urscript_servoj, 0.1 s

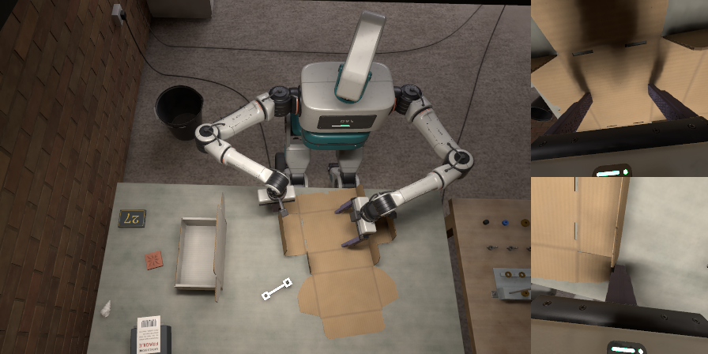R joints 101 60 -92 116 -82 94 -130, 401 -261 25, 0 0 -100, 11 -99 0, 0. L joints 98 25 -95 92 -76 67 -19, 483 -9 18, 4 -37 -93, 99 11 0, 120. Torso joints 203. Base. Camera 895 -317 1518, -39 1 -92, 2 100 1
servoj([1.7603, 1.0458, -1.6108, 2.0245, -1.4311, 1.6398, -2.2709]) # right
rq_move(255) # right
servoj([1.7091, 0.4384, -1.6621, 1.6074, -1.3226, 1.1677, -0.3310]) # left
rq_move(15) # left
set_torso([0.203])
set_base([0.000, 0.000, 0.0000])

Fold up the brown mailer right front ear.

servoj([1.7391, 1.0447, -1.6191, 2.0322, -1.4500, 1.6201, -2.2643]) # right
servoj([1.6905, 0.4314, -1.6769, 1.6044, -1.3384, 1.1505, -0.3302]) # left
set_torso([0.202])
set_base([0.000, 0.000, -0.0001])
